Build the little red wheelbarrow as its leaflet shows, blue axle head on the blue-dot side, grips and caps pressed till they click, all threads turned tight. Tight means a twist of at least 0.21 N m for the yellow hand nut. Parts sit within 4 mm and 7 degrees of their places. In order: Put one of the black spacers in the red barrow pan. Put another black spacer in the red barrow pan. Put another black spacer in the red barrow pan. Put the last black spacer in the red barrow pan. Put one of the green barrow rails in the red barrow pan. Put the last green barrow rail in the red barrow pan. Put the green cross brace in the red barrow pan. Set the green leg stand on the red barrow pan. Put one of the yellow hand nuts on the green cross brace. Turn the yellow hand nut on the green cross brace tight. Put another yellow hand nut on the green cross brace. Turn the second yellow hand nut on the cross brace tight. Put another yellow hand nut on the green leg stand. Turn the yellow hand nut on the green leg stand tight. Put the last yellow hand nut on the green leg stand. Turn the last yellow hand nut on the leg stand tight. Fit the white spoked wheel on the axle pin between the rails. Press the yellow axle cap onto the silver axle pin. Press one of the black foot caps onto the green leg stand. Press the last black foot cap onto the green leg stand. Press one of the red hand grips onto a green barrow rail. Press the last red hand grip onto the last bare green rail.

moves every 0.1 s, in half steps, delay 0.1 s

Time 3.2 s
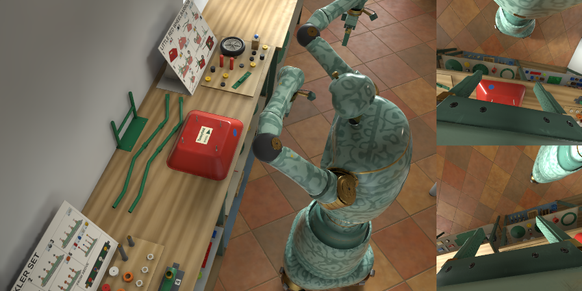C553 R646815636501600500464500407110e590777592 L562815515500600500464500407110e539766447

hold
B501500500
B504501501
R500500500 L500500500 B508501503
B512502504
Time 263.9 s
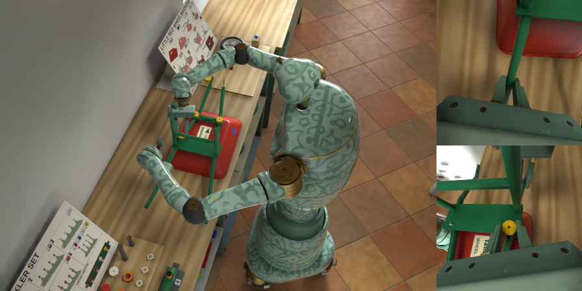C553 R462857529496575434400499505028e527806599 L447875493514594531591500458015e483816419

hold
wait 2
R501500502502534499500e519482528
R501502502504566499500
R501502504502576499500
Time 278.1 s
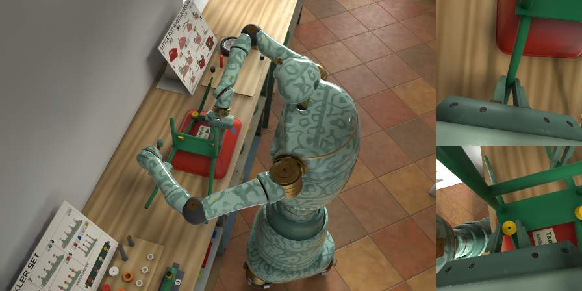C553 R497856518475584451410498543028e536790609 L446875492514594531591500458015e483816419

R501500504499584498500
R501500504499598498500
R501500502499612498500
R502500499498618499500
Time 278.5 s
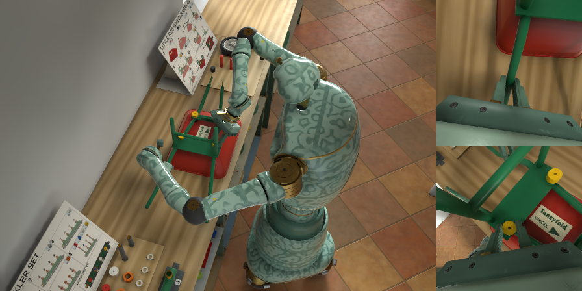C553 R496856519449583479460499592027e529790599 L447875493514594531591500458016e483816419

R504500499498604501500
R505500496498558501500
R505500494498504499510
R503500497498444499506e528510565
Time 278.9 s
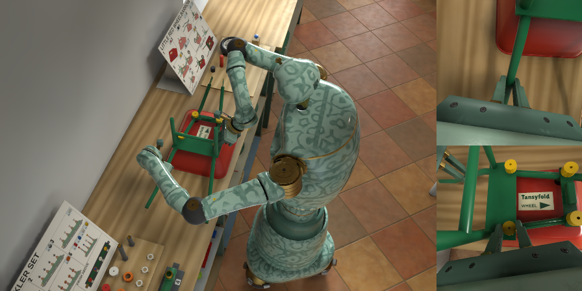C553 R497856519444583502504500600032e522789586 L447875493515594531591500458016e483816420

R503500497498400499500
R503498497498384499500e566514612
R503498497498384501500
R503498497498400501500
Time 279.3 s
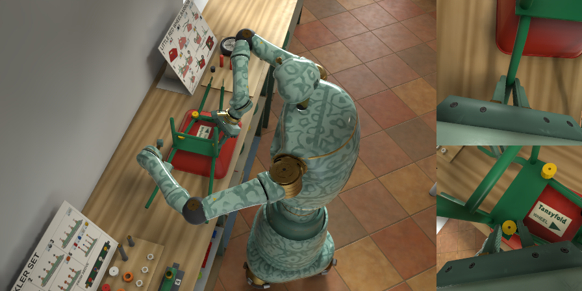C553 R497857518459584464433499574033e533791606 L447875493514594531591500458015e483816419

R503496497498416501500e523480520
R501496498496424501500
R499496498496424501500
R499496498498424501500
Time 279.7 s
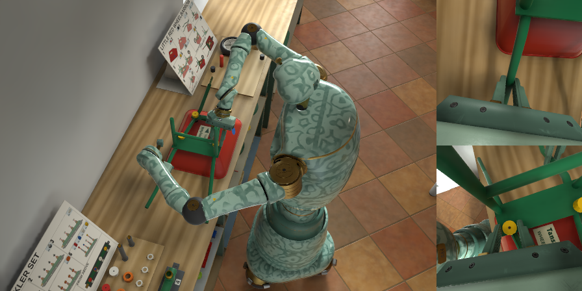C553 R497857518485584448403498524033e536790609 L447875493514594531591500458015e483816419

R503498497500422500500
R504498499500414500500
R504500499500402500500
R504498499498422499500
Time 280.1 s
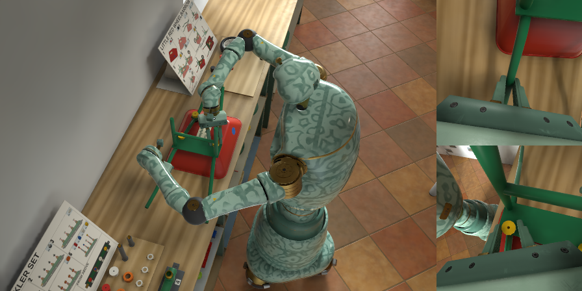C553 R497857518520585451408499462033e529795601 L447875493514594531591500458015e483816419

R501498498498464501467
R502500499501518502500
R498502501502568501500
R496502501501592502500
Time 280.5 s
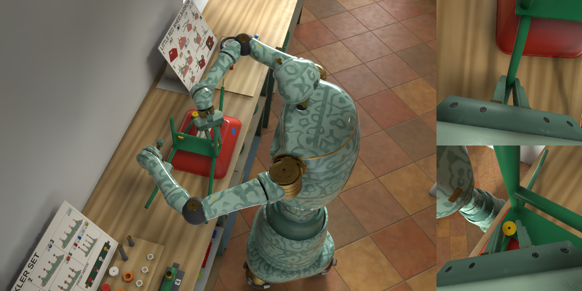C553 R498856518516584449405499468028e531795603 L446875493514594531591500458015e483816419

R496502501501590502500
R499502502500584500500
R499502502500580500500e515476510
R501502502501576498500
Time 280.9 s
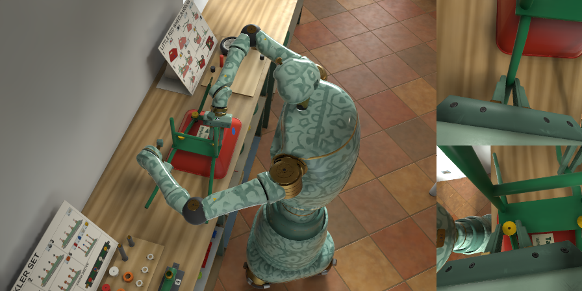C553 R497856518482583448405498531028e536790609 L446875493514594531591500458015e483816419

R501502504501576498500
R501502504499582498500
R501502504499598498500
R503502503499612498500
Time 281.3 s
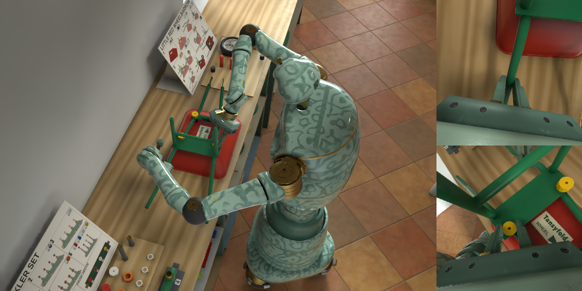C553 R496856518454583468441499581028e532789604 L447875493514594531591500458016e483816419

R502502501498618499500
R504502499498604499500
R505502496498560499500
R505502494498504499510
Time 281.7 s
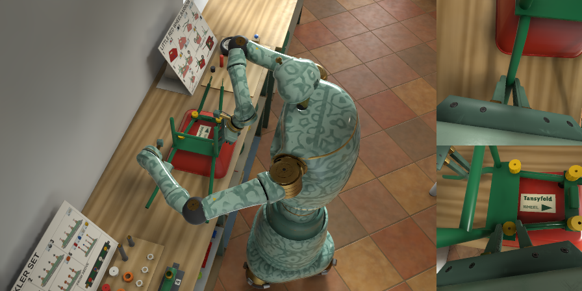C553 R496856519444583504507500600028e522788585 L447875493515594531591500458016e483816420

R505502494498444499505
R505502494498400499500e552516606
R503500497498382501500
R503498497498384501500e561502586
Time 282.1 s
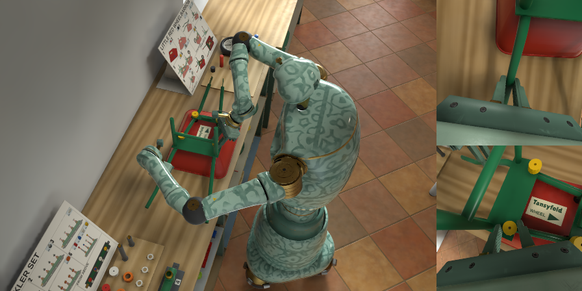C553 R497857518452584474450499586033e530790602 L447875493515594531591500458016e483816419

R503496497498400501500
R503496497496416499500e525476522
R501496498496424499500
R499496498496426501500
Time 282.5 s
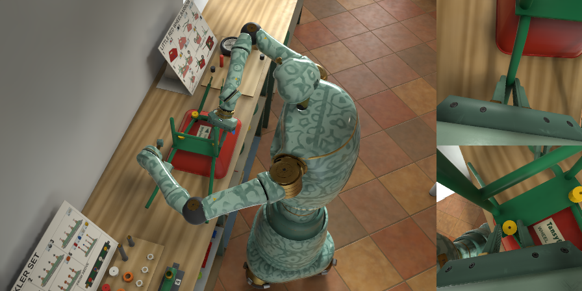C553 R497857518479584450407499537033e536787608 L447875493514594531591500458016e483816419

R501498498498426501500
R503498497498424501500
R505498496500412500500e468542470
R504500499501400502500e456542448
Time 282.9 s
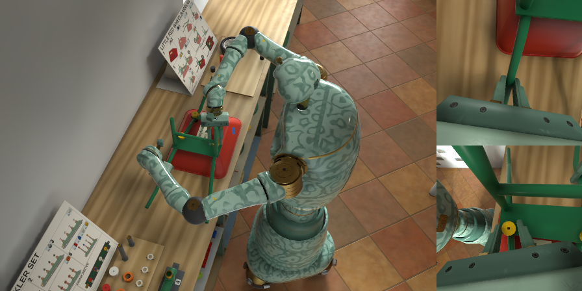C553 R497857518509584447402499481033e532794605 L447875493514594531591500458016e483816419

R504498499498420501500
R502498499498462501467
R502500499500516500500
R496502501502568501500
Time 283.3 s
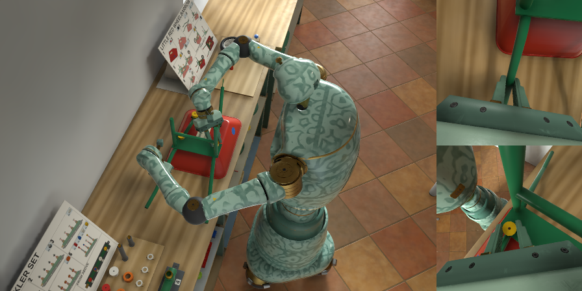C553 R498857518525584452411499454028e528797600 L446875493514594531591500458016e483816420

R496502501502592501500
R498502501501592502500
R499502502500586500500
R499500502500582500500e518486518
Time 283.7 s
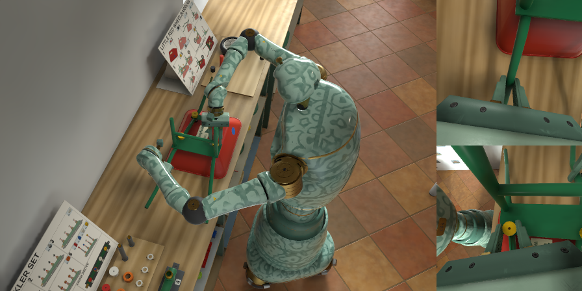C553 R497856518489584447402499518027e536794609 L446875493514594531591500458015e483816419

R501500502500580500500
R501500502500582500500
R501500502500590500500
R502500501500604500500
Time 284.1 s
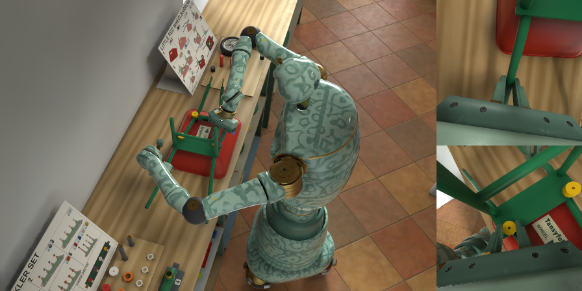C553 R496856518460584463431499572026e534794607 L446875493514594531591500458016e483816419

R502500499498614501500
R501500498498616501500e433482386
R503500497498592501500e450476394
R505500494498546501500
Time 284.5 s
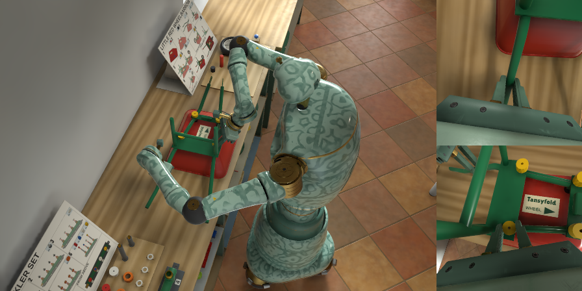C553 R496856519444583502502500600026e522790587 L447875493515594531591500458016e483816420

hold
hold
R503500497498450501510
R503500495498400499507e553514609
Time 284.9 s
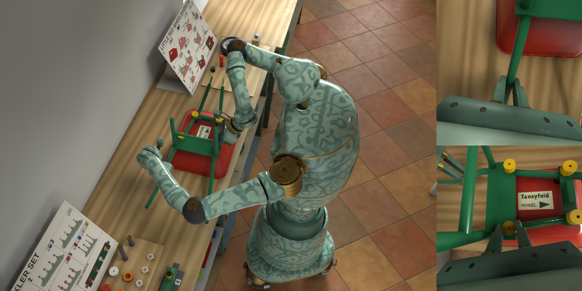C553 R496857518445583497494499600036e523791589 L447875493515594531591500458016e483816420

R504498499498382501500
R503498497498382501500
R503498497498396501500e549492561
R503496497496414499500
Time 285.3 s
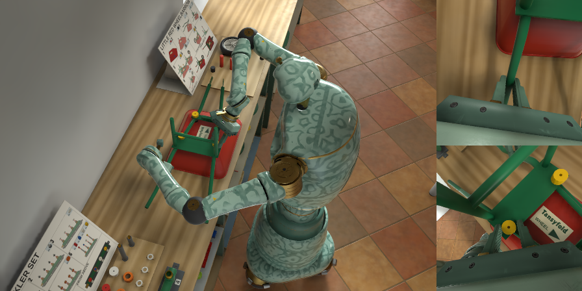C553 R497857519465584459423499564033e535792608 L447875493514594531591500458015e483816419

R503494497496420501500e514482513
R501496498496422501500
R499496498498424501500
R501498498498422501500
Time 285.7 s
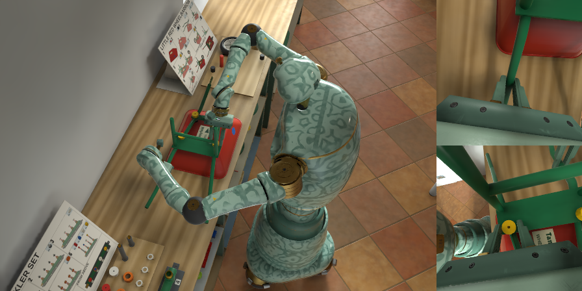C553 R497857518493584447401499512033e536791608 L447875493514594531591500458015e483816419

R504498499498414501500
R504500501500402500500
R504498499500420500500
R503498497498458501500
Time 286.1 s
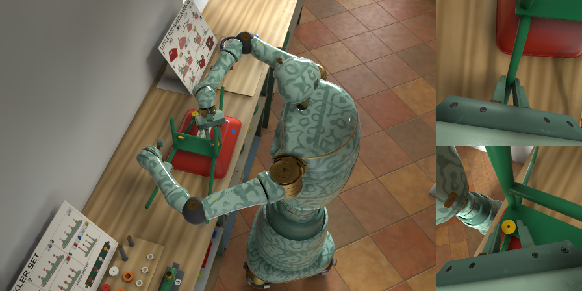C553 R497857518526584453413500452033e528795599 L447875493514594531591500458015e483816419

R502500499501512502467
R501502502502562501500
R496500501501590502500
R498500501500590500500
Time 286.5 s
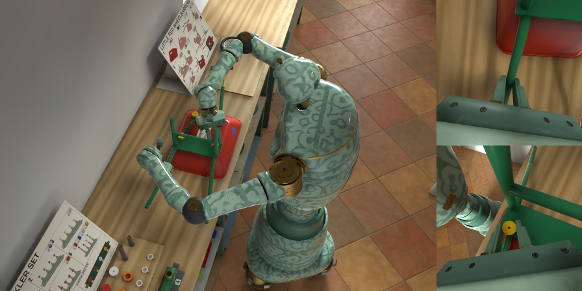C553 R497857518508584447401499483028e533795605 L446875493514594531591500458015e483816419

R499498502500584500500e530476531
R499500502500580500500e521482521
R499500502500580500500
R501500502499578498500
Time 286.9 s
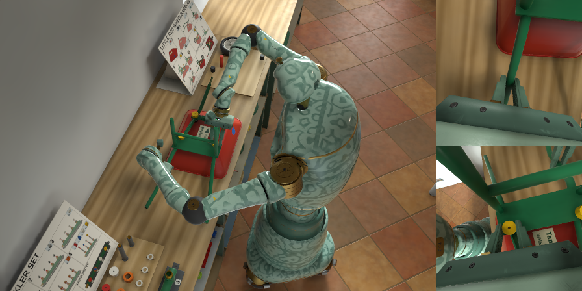C553 R497857518475584451409498542027e537791609 L446875493514594531591500458015e483816420

R501500502499584498500
R501500502499598498500
R501500502499612498500
R500500500498618501500
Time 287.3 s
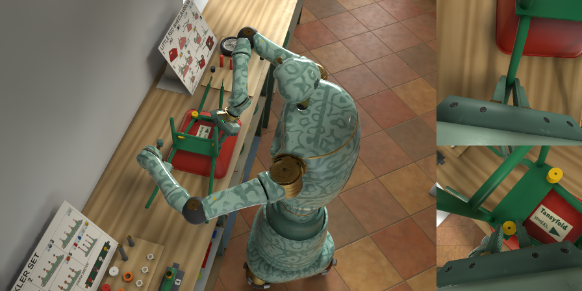C553 R496856519449583479460499592027e529791600 L447875493514594531591500458016e483816419

R502500499498604501500
R503498497498560501500
R503500497498506499510
R503500495498444499506
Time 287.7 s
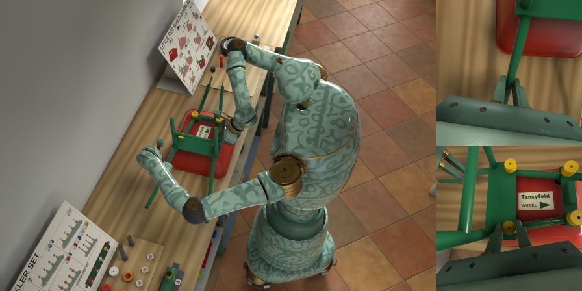C553 R496857519444583502504500600032e522790587 L447875493515594531591500458016e483816420

R503500497500400500500e553514607
R504498499500382500500
R503498497498384501500e563500588
R503496497496400501500
